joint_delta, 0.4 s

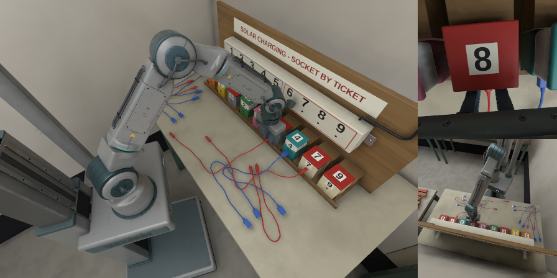R joints -27 43 -23 97 26 41 -28, 612 100 57, 8 3 -100, 31 -95 0, 23. Torso joints 494. Base. Camera 314 -368 784, 7 60 -80, 96 -25 -10

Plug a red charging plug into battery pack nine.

R508426498578482494404500 T501 B500500500
